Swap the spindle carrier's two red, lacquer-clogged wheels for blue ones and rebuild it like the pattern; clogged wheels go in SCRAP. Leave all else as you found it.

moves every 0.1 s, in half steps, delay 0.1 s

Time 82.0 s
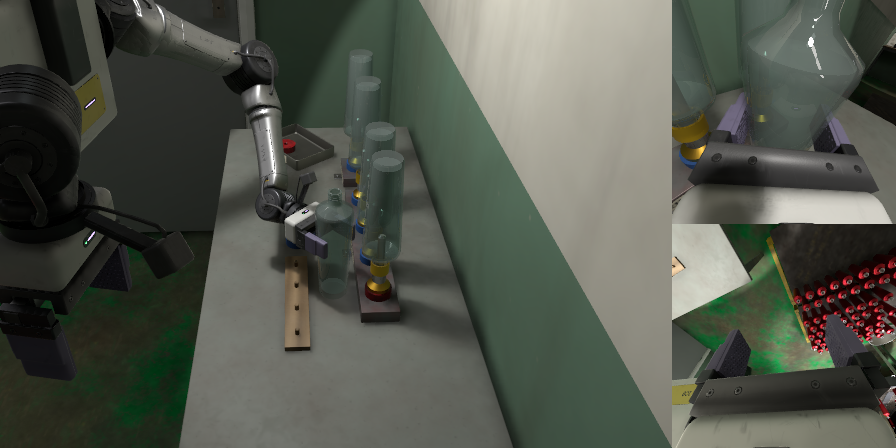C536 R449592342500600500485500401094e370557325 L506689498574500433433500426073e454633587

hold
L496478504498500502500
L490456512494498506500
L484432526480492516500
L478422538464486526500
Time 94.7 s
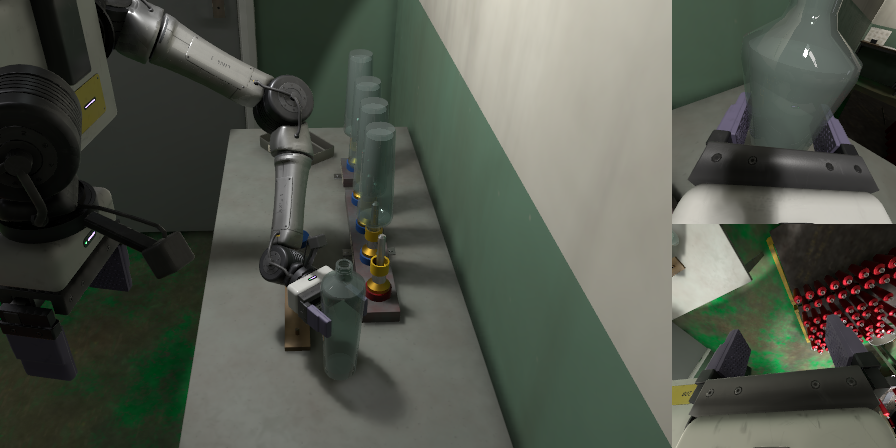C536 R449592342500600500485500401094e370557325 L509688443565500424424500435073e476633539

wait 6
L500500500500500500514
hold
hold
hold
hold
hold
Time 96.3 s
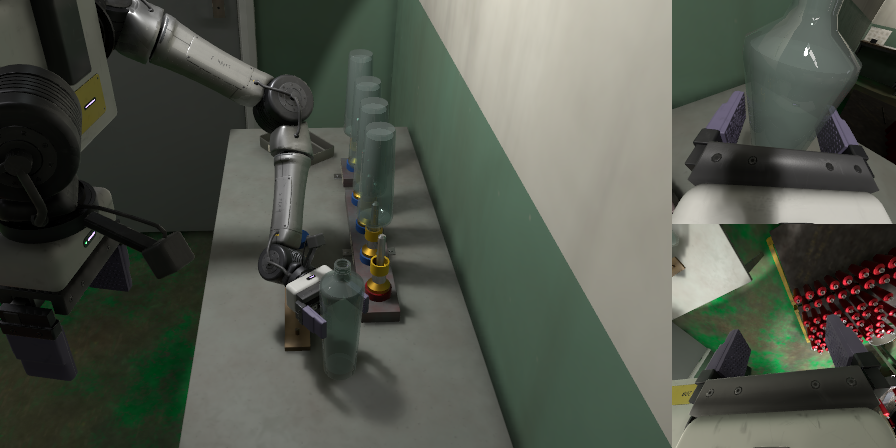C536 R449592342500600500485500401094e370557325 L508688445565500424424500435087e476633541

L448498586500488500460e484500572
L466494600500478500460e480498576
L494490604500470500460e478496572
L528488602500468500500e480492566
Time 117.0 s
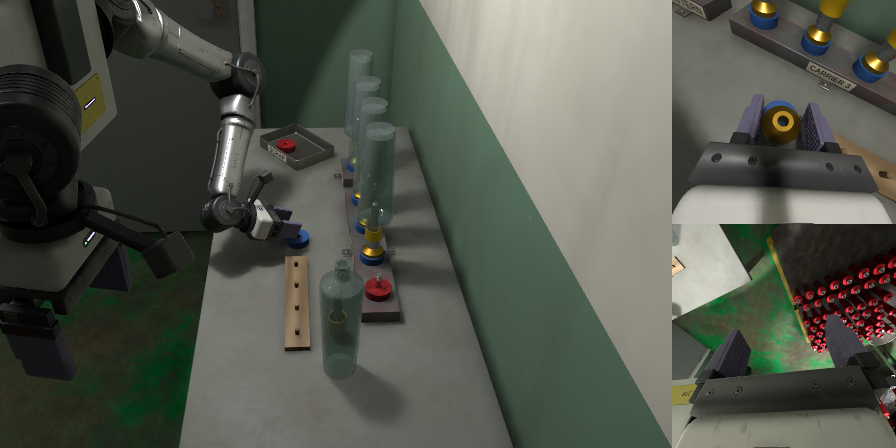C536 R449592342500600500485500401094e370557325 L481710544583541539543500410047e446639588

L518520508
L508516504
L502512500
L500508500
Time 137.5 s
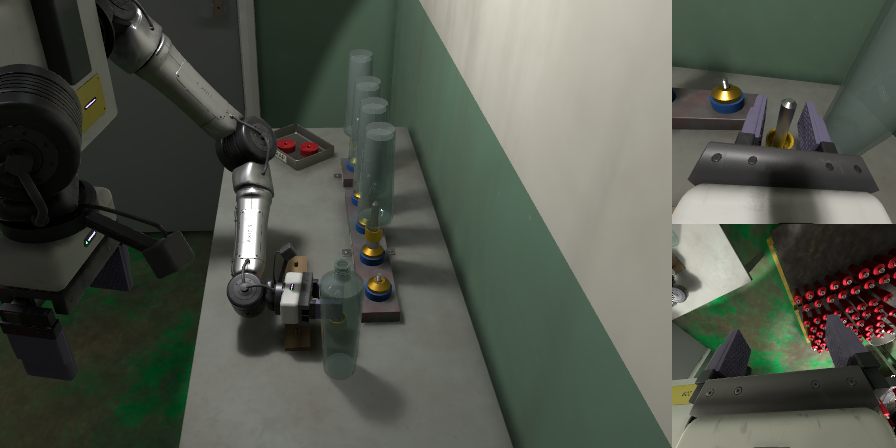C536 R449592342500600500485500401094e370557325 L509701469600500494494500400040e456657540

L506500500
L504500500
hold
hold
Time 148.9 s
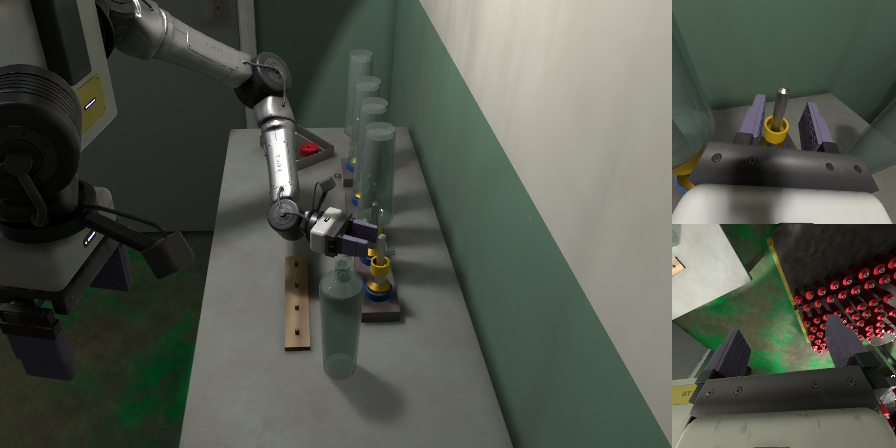C536 R449592342500600500485500401094e370557325 L517684493591500458458500409052e461635577

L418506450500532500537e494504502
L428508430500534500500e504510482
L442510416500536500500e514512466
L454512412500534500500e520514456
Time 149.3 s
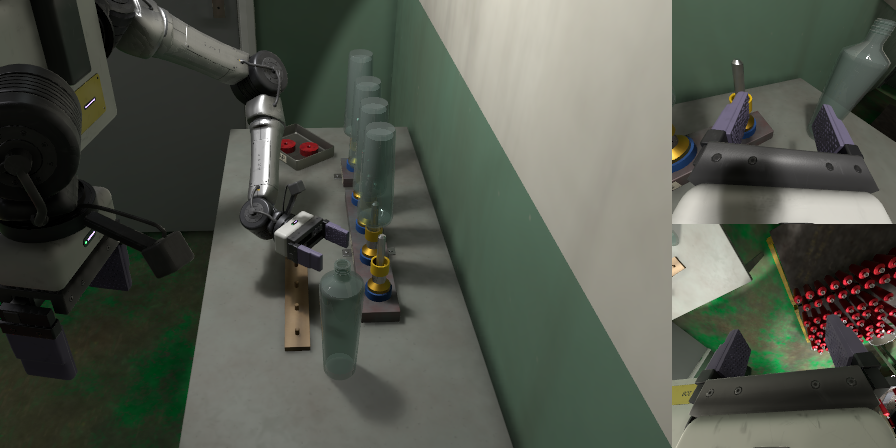C536 R449592342500600500485500401094e370557325 L500686482578500438438500422088e461636574

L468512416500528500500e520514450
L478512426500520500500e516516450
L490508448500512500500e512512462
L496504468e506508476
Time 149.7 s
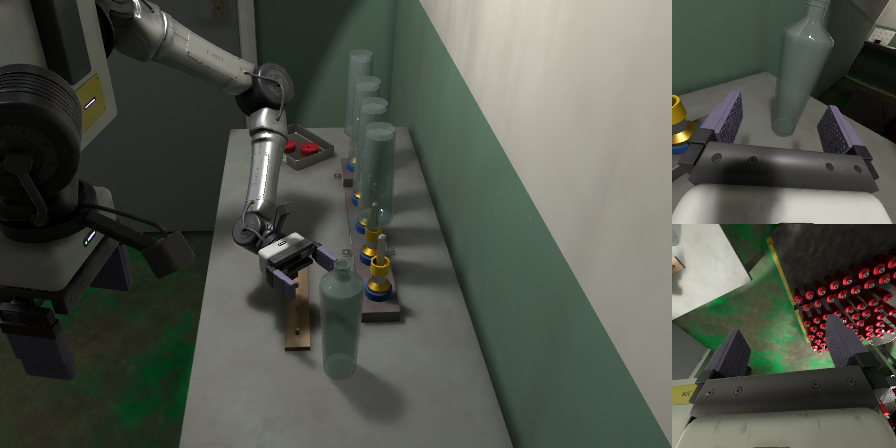C536 R449592342500600500485500401094e370557325 L494688466567500425425500433094e464639566

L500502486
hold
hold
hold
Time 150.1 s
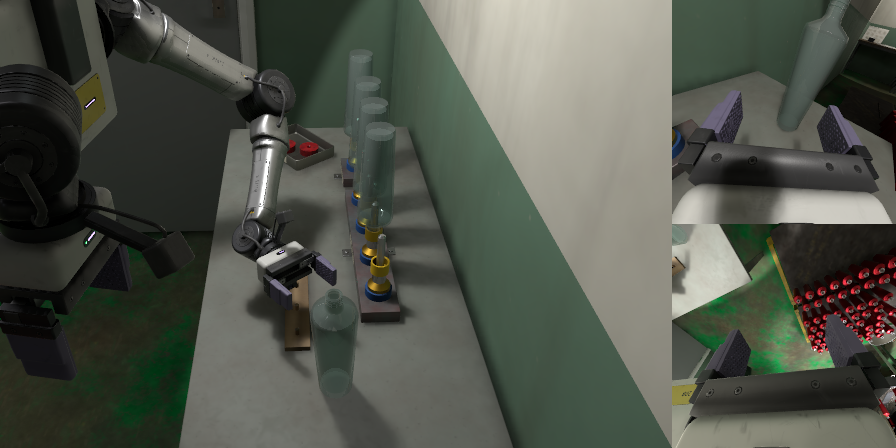C536 R449592342500600500485500401094e370557325 L494689462565500424424500435094e465640563

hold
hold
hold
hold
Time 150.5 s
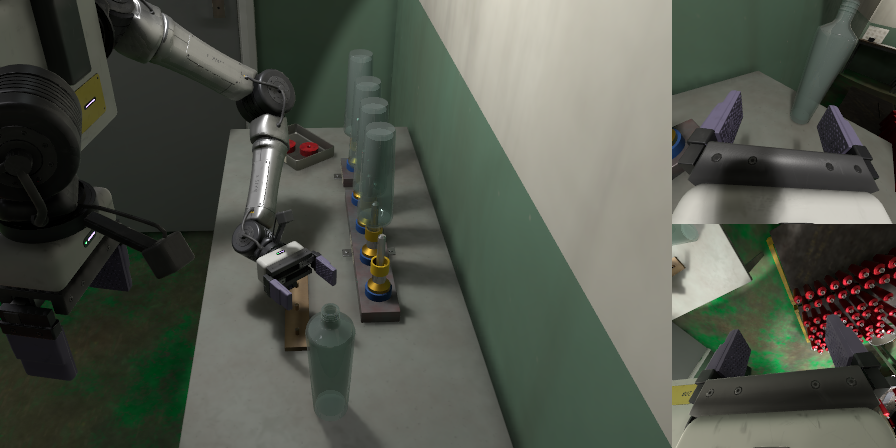C536 R449592342500600500485500401094e370557325 L494689462565500424424500435094e465640563

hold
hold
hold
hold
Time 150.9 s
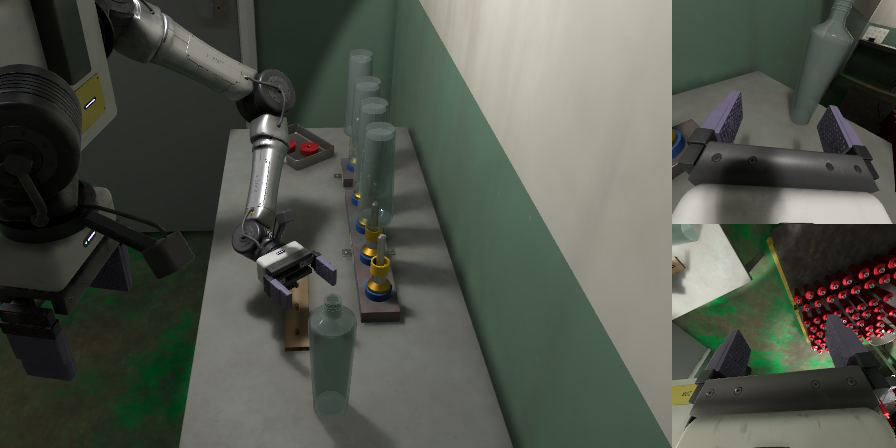C536 R449592342500600500485500401094e370557325 L494689462565500424424500435094e465640563

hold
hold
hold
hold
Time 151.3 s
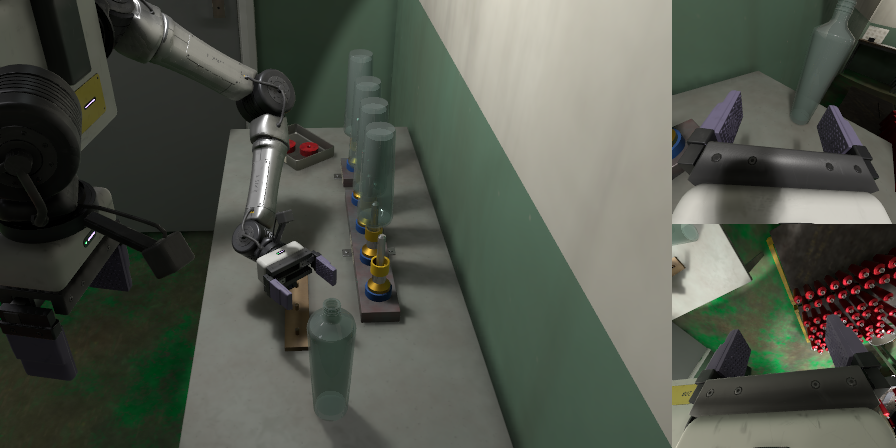C536 R449592342500600500485500401094e370557325 L494689462565500424424500435094e465640563

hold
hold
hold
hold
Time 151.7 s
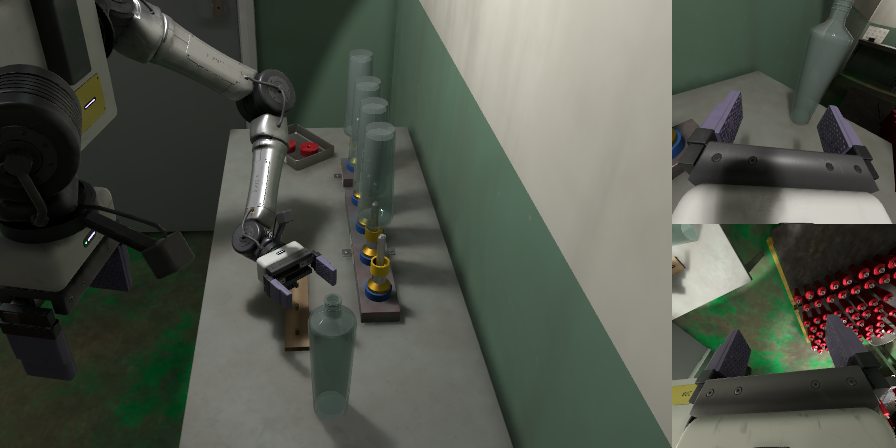C536 R449592342500600500485500401094e370557325 L494689462565500424424500435094e465640563

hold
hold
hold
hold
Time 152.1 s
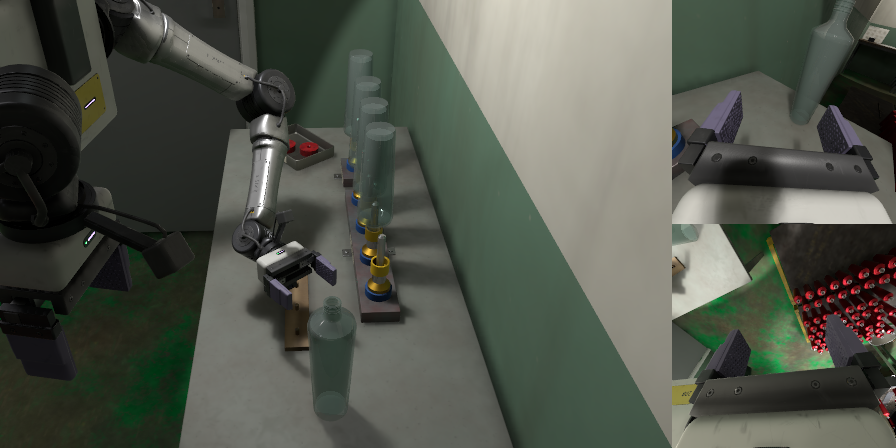C536 R449592342500600500485500401094e370557325 L494689462565500424424500435094e465640563

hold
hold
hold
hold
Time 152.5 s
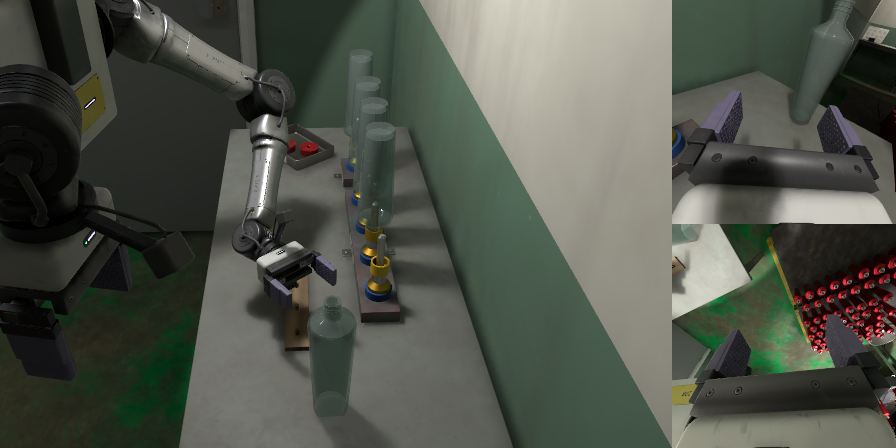C536 R449592342500600500485500401094e370557325 L494689462565500424424500435094e465640563

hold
L494500482
L488500462
L488500432
L492500412e510522428
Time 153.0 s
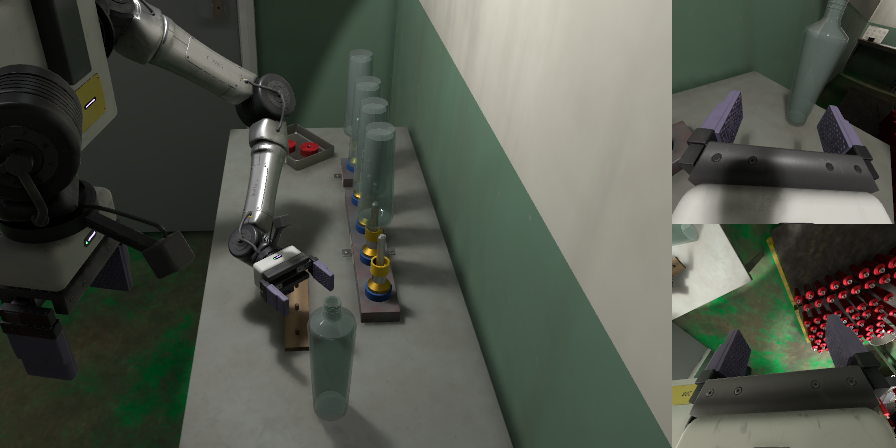C536 R449592342500600500485500401094e370557325 L492689457565500424424500435094e465642560

L506498402e512518416
L522498404e510512414
L538500410e510506416
L546500418e510500418
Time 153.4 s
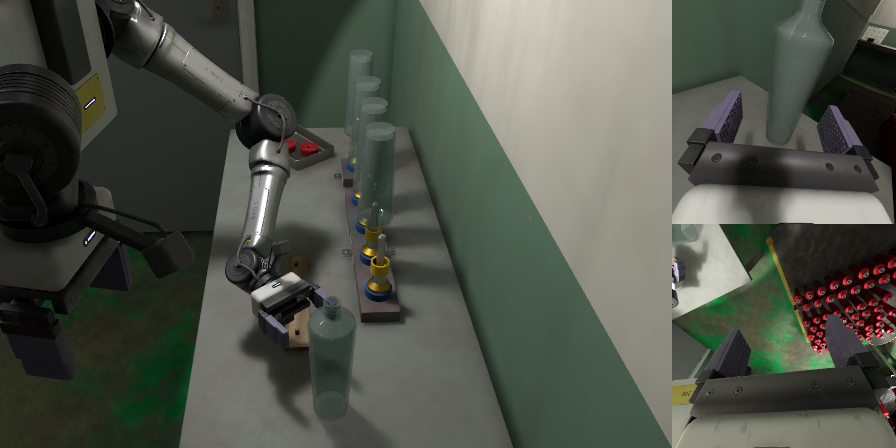C536 R449592342500600500485500401094e370557325 L494689436565500424424500435094e467646543

L546498434
L540498452
L526502474
L514502486500500500460
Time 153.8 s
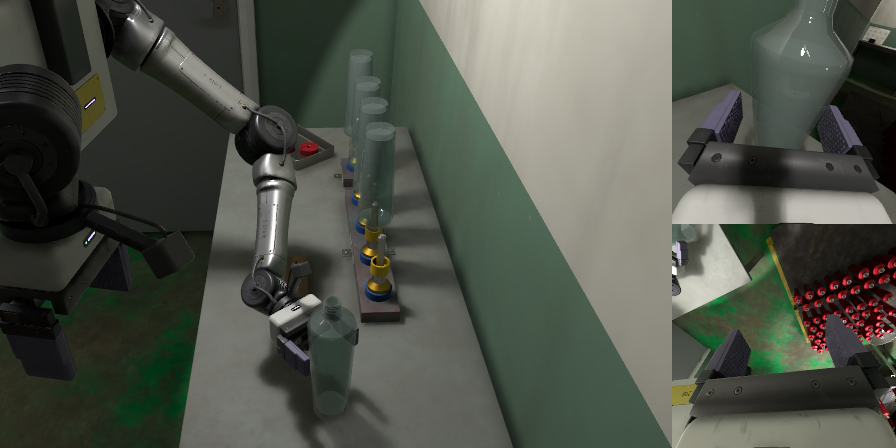C536 R449592342500600500485500401094e370557325 L504688423565500424424500435094e468646529

L506500494500500500460
L502500496500500500460
hold
L500500500
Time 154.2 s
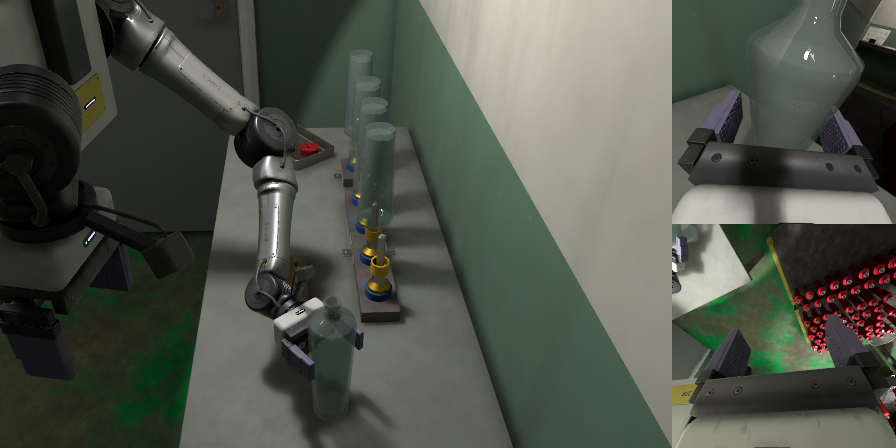C536 R449592342500600500485500401094e370557325 L505689422565500424424500435090e468645526

L500500500500500500460
L500500500500500500460
L500500502500500500490
L500500502500500500490
L502500500500500500490
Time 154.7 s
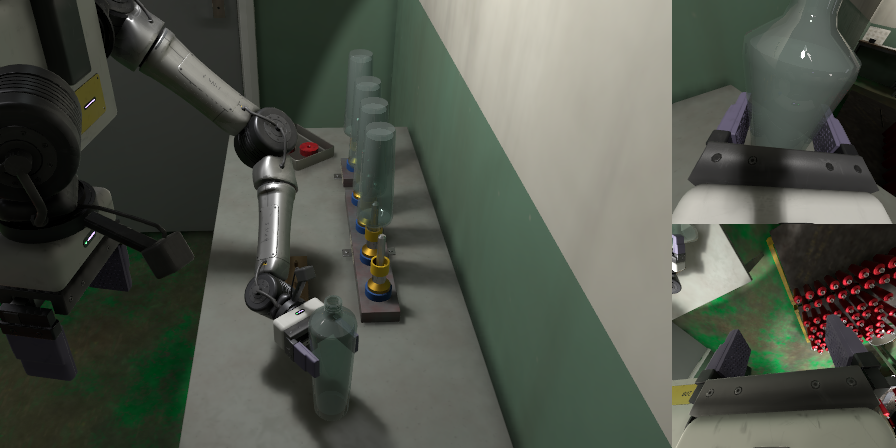C536 R449592342500600500485500401094e370557325 L505689422565500424424500435073e468646526

hold
hold
L500500500
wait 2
L502480504498500502500
L506460510496498506500
L516440524484494518500
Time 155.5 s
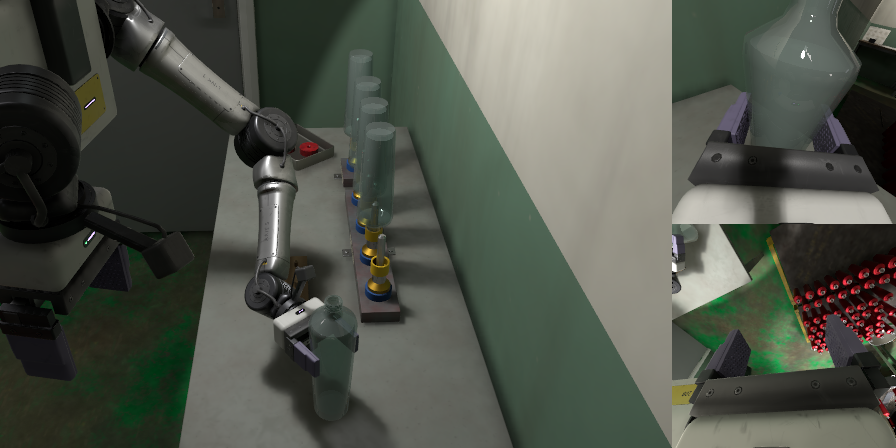C536 R449592342500600500485500401094e370557325 L505688422565500424424499435073e468645527

L524432536468488532500e512484550
L526436546452484546500e502494552
L524444548442482554500
L524454550438480556500
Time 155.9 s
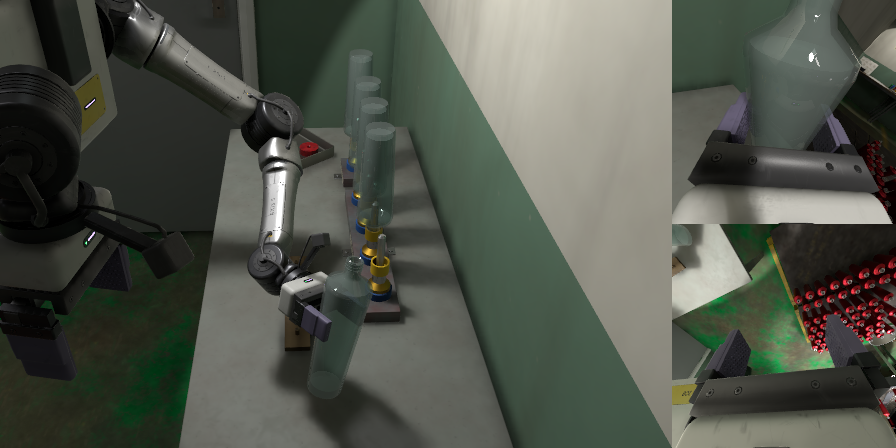C536 R449592342500600500485500401094e370557325 L509673431572500430436461434073e469643540

L524458550434478554500
L524460552432478550500e474522538
L522460552430480548500
L524462554428480546500
